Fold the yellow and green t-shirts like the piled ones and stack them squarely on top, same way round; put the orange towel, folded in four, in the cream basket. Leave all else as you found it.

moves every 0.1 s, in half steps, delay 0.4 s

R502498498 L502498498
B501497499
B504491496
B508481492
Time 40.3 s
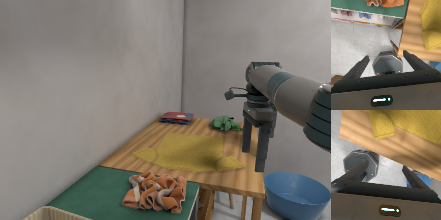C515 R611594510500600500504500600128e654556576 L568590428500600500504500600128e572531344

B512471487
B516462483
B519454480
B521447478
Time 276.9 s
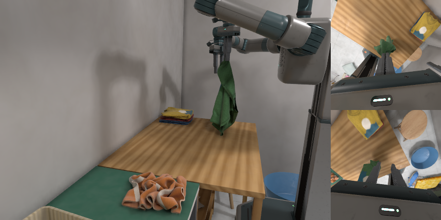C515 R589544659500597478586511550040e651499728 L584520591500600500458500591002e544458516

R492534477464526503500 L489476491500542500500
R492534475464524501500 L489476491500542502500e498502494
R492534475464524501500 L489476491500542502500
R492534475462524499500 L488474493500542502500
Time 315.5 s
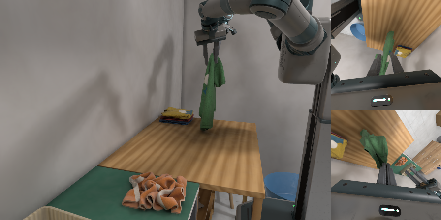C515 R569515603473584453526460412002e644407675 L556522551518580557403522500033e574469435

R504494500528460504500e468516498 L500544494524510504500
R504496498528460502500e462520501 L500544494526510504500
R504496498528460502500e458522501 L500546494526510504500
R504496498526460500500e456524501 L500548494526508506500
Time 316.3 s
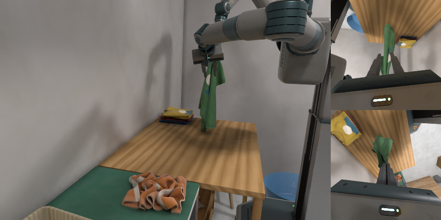C515 R570514602485595474564489424002e636408670 L555537549524563574403517517033e581485426

R504498496523458494500 L502554498528506506500
R504498496521456494500 L502556498528506506500
R504498496521458492500 L500556500526506506500
R506498496519464493500 L502550500524504506500e489534511
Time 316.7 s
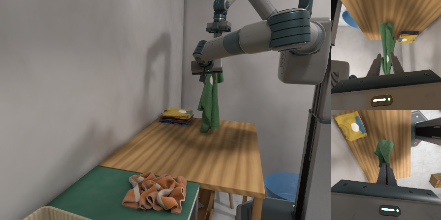C515 R570513601491598485580498440002e630410668 L554545548526552581404511524033e583492423

R506498498515472493500 L502538502520504506500
R504498500508482497500 L502522500
R504498502504490498500
R504498502
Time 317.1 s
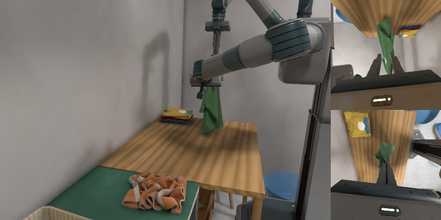C515 R571513601498600495592500460002e625411664 L554554548528540587404504529033e583499423

L504500502
hold
hold
hold
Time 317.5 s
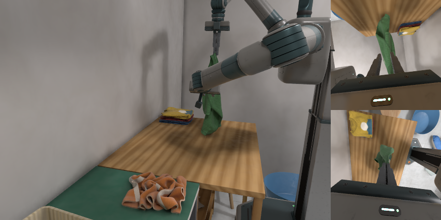C515 R571513600500600500595500470002e621412660 L554558548528534590405500530033e582502424

hold
hold
hold
hold
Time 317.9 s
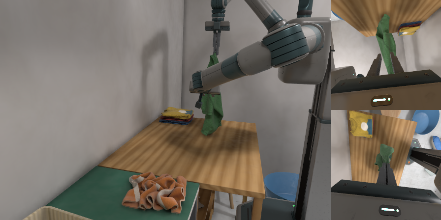C515 R571513600500600500595500470002e621412660 L554559548528534590405500530033e582502424

R506500504 L504496504
R506500506 L504496506
hold
hold
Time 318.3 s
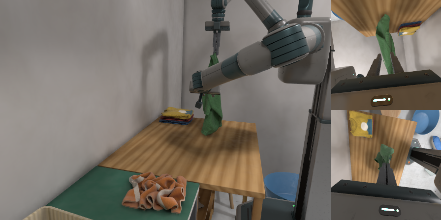C515 R571513600500600500595500470002e621412660 L554559548528534590405500530033e582502424

R504498502
hold
hold
hold
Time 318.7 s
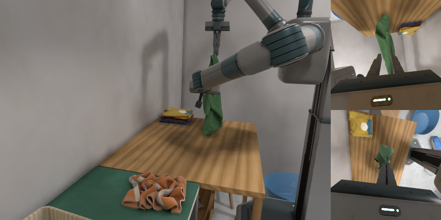C515 R571513601500600500595500470002e622412661 L554558548528534590405500530033e582502424

hold
hold
hold
hold
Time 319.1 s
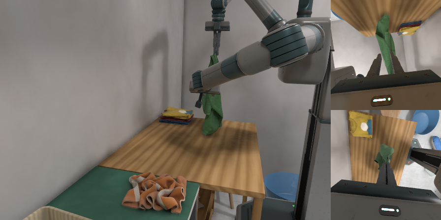C515 R571513601500600500595500470002e622412661 L554558548528534590405500530033e582502424

hold
hold
hold
hold
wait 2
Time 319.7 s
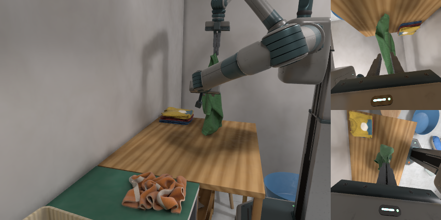C515 R571513601500600500595500470002e622412661 L554558548528534590405500530033e582502424

hold
hold
hold
hold
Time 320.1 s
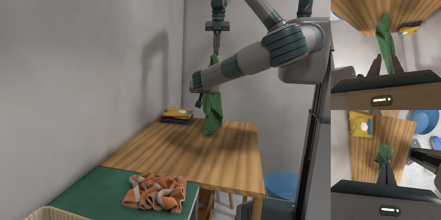C515 R571513601500600500595500470002e622412661 L554558548528534590405500530033e582502424

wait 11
R504498502500498500500 L504498502
R504498502500496500500
R504498502500494500500 L504498504
R504500502500492500500 L504498506
R502500500500488500500 L503498508
R502500500500486500500 L505498508
R502500500500482500500 L505498510
R504502502500478500500 L505498512
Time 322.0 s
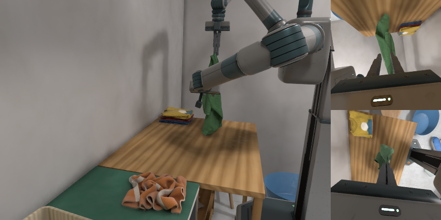C515 R571513601500600500596500472002e622412661 L555558548528534590405500530033e582502424

R504502502500474500500e491514507 L507498515
R504504502500470500500 L507498517
R504504502498466500500 L507498519
R504504500498464500500 L507496519
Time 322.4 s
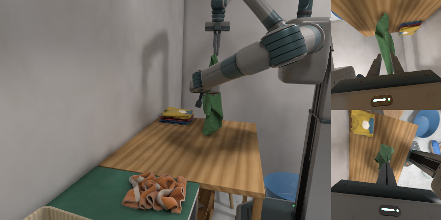C515 R571514601500600501598500478002e621413662 L555558550528534590405500530033e581502425

R502504502500460500500 L508496521
R502504500500458500500 L508496523
R502506500500456500500e483520511 L508498523
R504506500500456500500 L508498523
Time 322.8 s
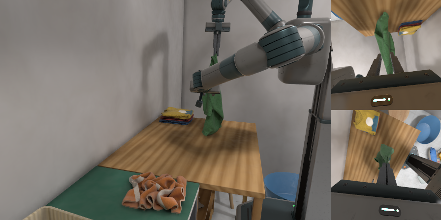C515 R571514601500600501600500494002e619415664 L555558552528534590405500530033e580503426

R504506500500454500500 L508498523
R504506500500452500500 L510498525e481498517
R502506502498452500500 L508498525
R502506502498454500500 L508498525
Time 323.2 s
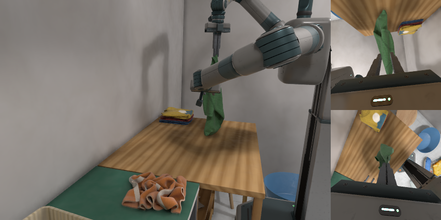C515 R571515601500600500599500517002e617419666 L556558555528534590405500530033e578503427

R502504502500454500500 L508498523
R504504500500456500500e485520511 L508498523
R504504500500458500500 L508498521
R504504500500460500500 L508498521
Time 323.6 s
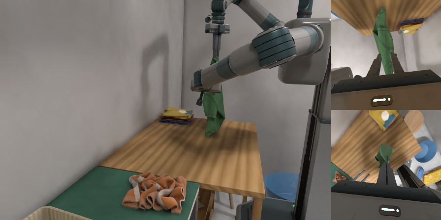C515 R571517601500600500591499542002e615422669 L557558559528534590405500530033e576503429

R504504502500462500500 L506498521
R504504500500464500500 L507498519
R502504502500468502500 L507498517
R504504502500472500500 L507498515
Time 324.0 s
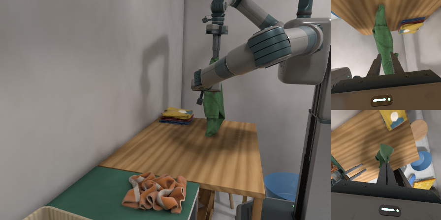C515 R571518601500600500578500563002e613426671 L558558562528534590405500530033e574503431

R504502500498476500500 L507498513
R504502500498480500500e494510504 L505498510
R502500500500484500500 L505498510
R502500502500488500500
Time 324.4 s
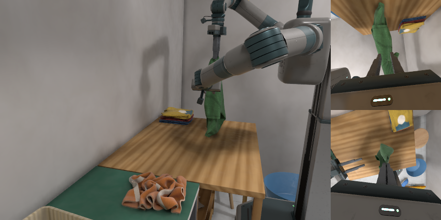C515 R571519601500600500563500577002e611429672 L559558565528534590405500530033e572503433

R504500502500490500500
L504498504
hold
hold
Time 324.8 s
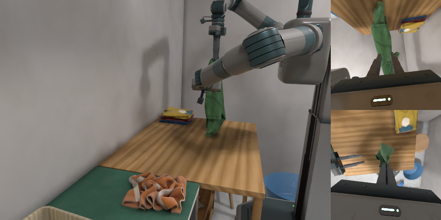C515 R571519601500600500554500584002e610430673 L559558567528534590405500530033e571504434

R502498500
hold
hold
hold
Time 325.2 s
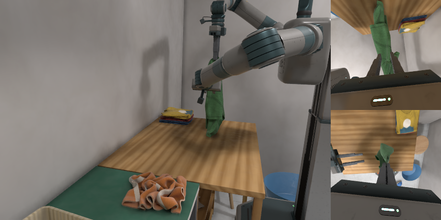C515 R571520601500600500550500587002e610431674 L559558567528534590405500530033e571504434

R504498502
hold
hold
hold
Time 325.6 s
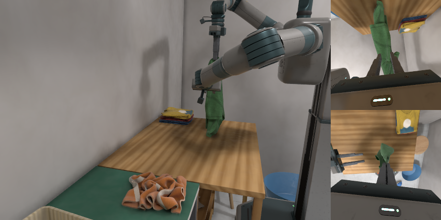C515 R571520600501600500550500587002e610431674 L559558567528534590405500530033e571504434

hold
hold
hold
hold
hold
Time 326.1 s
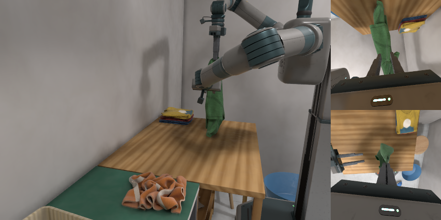C515 R571520601501600500550500587002e610431674 L559558568528534590405500530033e571504434

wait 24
L502498502500500500505
L503498512
L504500524
L507504543
L508506559
L509510567
L511510571
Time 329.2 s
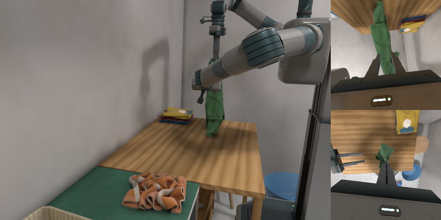C515 R571519601501600500550500587002e610431674 L559558568528534590405500530038e571504434

L515514569
L519514568e457512559
L521518566
L521520564
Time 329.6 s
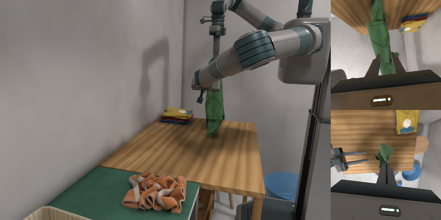C515 R571520601500600500550500587002e610431674 L560559576529534590405500530038e566505440

L520520556
L517516543
L512508527
hold
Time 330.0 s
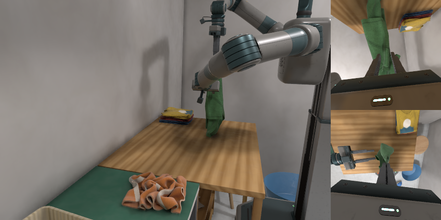C515 R571519601501600500550500587002e610431674 L562562587529534590405500530038e559508449

L504500506
hold
hold
hold
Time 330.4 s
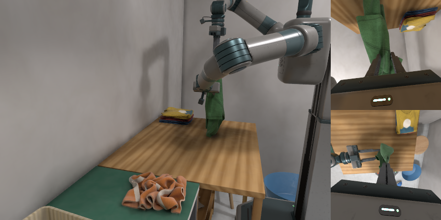C515 R571520601501600500550500587002e610431673 L564565594529534590405500530038e555510455

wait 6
L504498500500502500477
hold
L502498500500500500492
L502498502500500500492
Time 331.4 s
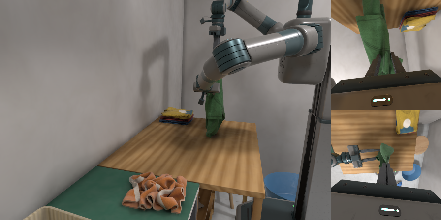C515 R571520601501600500550500587002e610431673 L564565595528534590405500530038e555510456

L502498502500500500503
hold
hold
hold
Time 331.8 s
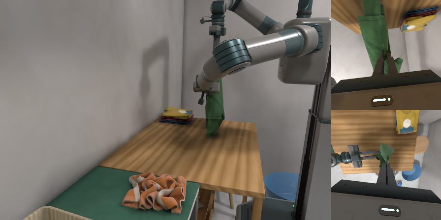C515 R571520601501600500550500587002e610431674 L565565595529534589405500531012e555510456

hold
hold
hold
L504498500500500500492
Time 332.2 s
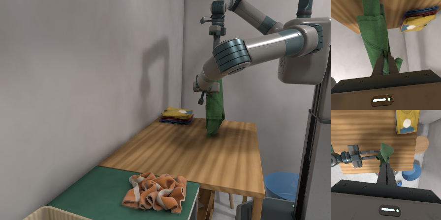C515 R571520601501600500550500587002e610431674 L564565595529534590405500531015e555511456

L504498500500500500492
L504498500500500500495
hold
hold
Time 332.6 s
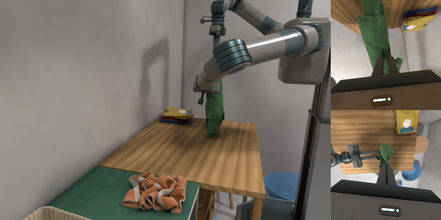C515 R571520601501600500550500587002e610431674 L564565595529534590405500531015e555511456

hold
hold
hold
hold
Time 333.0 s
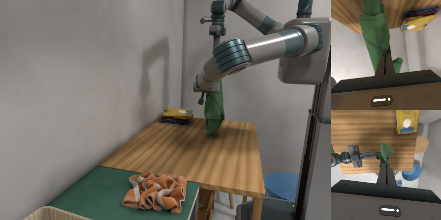C515 R571520601501600500550500587002e610431674 L565565595529534590405500531003e555511456

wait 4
R504498502500504502500 L500492496496500502500
R504496502500512502500 L499484488494498504500
R506494504498522502500 L498474480488498505500
R506494506498530500500 L498466472486500505500
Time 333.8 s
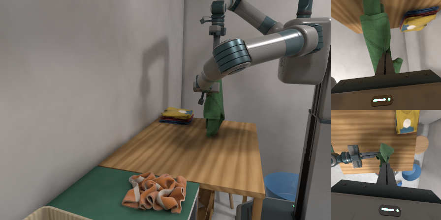C515 R571520601501600500550500587002e610431673 L565565595529534590405500531003e555511456

R505494508498534500500 L498460468481500507500
R505494510498536502500 L499456466479500506500
R505492510496538502500e518486505 L496456468479500506500
R507492511496538502500 L496454468477500506500
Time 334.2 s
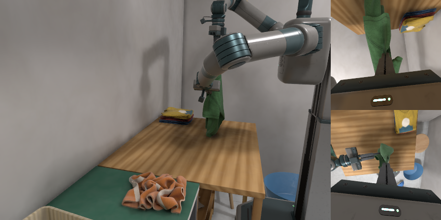C515 R571519601500600499556501583002e610430674 L564563592528538588405500530003e554506455

R507492511496538502500 L496454470477500506500
R507494511494538502500 L498454472477500506500
R505494512494538500500 L498454474477500508500
R505494514494538500500 L498454474475500508500
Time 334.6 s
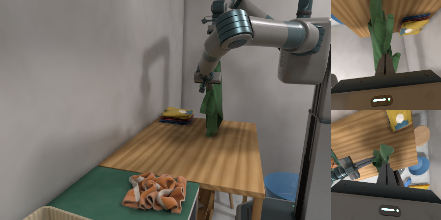C515 R571519602499600498572502570002e613428674 L563556587526547584405500530003e554489454

R507492515494538500500 L496452476475500508500
R507492513494538500500e521488510 L496452476473500508500
R509492515494538500500 L496450478473500508500e528402528
R507494515494536500500 L496450478473500508500e528412526
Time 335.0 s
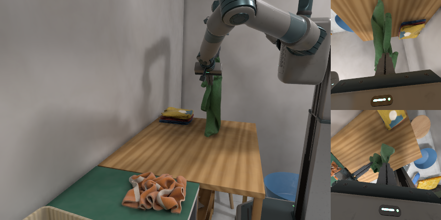C515 R572518604498600496585504553002e616426676 L562549582524558578405500530003e556471456

R505494514492536499500 L496450480473500508500e528424524
R505494516492536499500 L496450480471500510500e528430524
R505494518490538499500 L497450482471500510500e526436526
R504492520490538499500 L497448482469500510500e524442526
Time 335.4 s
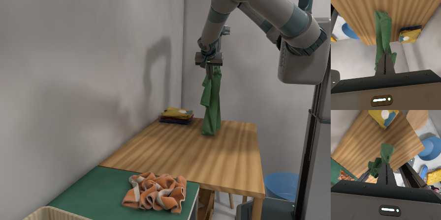C515 R573517606497600493594505534002e620424678 L561542578521569569405500530003e561452460

R504494520490536499500 L499448484469500510500e522446528
R505494518490536499500 L497448484469500510500e520452530
R502494520488536497500 L497448484469500510500e518456531
R502494520488536497500 L497446484469500510500e513462535
